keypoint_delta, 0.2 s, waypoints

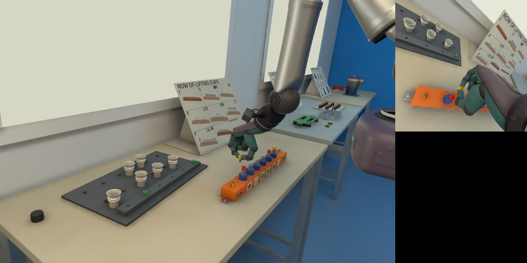R 151 331 810, 0 100 0, -60 0 80, 2, tips 18 34 106, 18 57 108, 6 45 64, -10 41 57, -22 41 52. Base. Camera 418, 2 29 96, 100 -6 0

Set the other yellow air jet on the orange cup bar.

R536502521498500502502500494t500502498i501496498m500500500r500500500l501499500
